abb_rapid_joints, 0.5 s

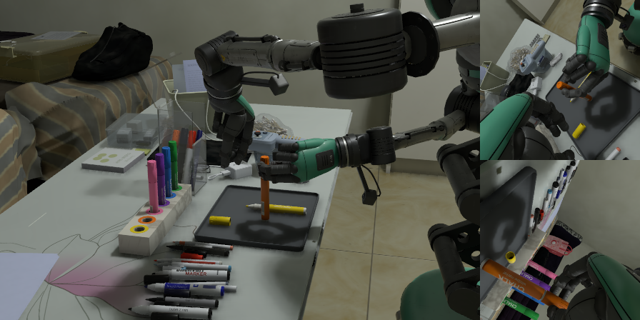R joints 13 20 -46 117 -69 -38 -10, 520 -34 571, 90 -40 -18, 41 91 -1, 12, tips 15 33 124, 24 60 126, 6 60 125, -10 43 56, -22 42 51. L joints 110 41 -95 96 104 -57 -61, 580 58 622, 20 8 -98, 26 96 13, 24, tips 15 -27 125, 23 -66 125, 7 -66 126, -10 -41 66, -21 -39 59. Torso joints 36. Base. Camera 415 1120 1016, 13 -93 -35, -99 -14 0
T_ROB_R: MoveAbsJ [13.0,19.9,-46.0,117.1,-68.9,-37.8,-10.3], vmax, fine, tool0;
T_ROB_R: g_MoveTo 11.8;
T_ROB_R: Set_thumb [15.3,33.0,124.2];
T_ROB_R: Set_index [23.5,59.9,125.6];
T_ROB_R: Set_middle [5.6,59.8,125.2];
T_ROB_R: Set_ring [-10.1,43.1,55.9];
T_ROB_R: Set_little [-22.2,42.1,50.8];
T_ROB_L: MoveAbsJ [110.1,40.6,-94.7,95.5,104.2,-56.8,-60.9], vmax, fine, tool0;
T_ROB_L: g_MoveTo 24.3;
T_ROB_L: Set_thumb [15.0,-26.9,124.8];
T_ROB_L: Set_index [23.5,-66.0,125.5];
T_ROB_L: Set_middle [6.6,-66.4,125.6];
T_ROB_L: Set_ring [-9.8,-40.7,66.4];
T_ROB_L: Set_little [-21.0,-39.4,59.4];
Set_torso [35.9];
Set_base [0.0,0.0,0.0];

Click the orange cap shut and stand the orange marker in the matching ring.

T_ROB_R: MoveAbsJ [12.1,18.4,-46.3,115.7,-74.9,-38.5,-7.0], vmax, fine, tool0;
T_ROB_R: g_MoveTo 0.0;
T_ROB_R: Set_thumb [17.0,50.7,118.3];
T_ROB_R: Set_index [21.8,50.8,122.7];
T_ROB_R: Set_middle [5.4,52.8,122.2];
T_ROB_R: Set_ring [-10.2,43.3,55.8];
T_ROB_R: Set_little [-21.8,42.2,50.9];
T_ROB_L: MoveAbsJ [111.1,25.6,-95.4,88.6,105.6,-62.8,-49.9], vmax, fine, tool0;
T_ROB_L: g_MoveTo 24.0;
T_ROB_L: Set_thumb [15.1,-26.7,124.8];
T_ROB_L: Set_index [23.6,-65.4,125.4];
T_ROB_L: Set_middle [5.8,-67.0,125.6];
T_ROB_L: Set_ring [-9.8,-39.8,66.3];
T_ROB_L: Set_little [-20.8,-39.5,59.5];
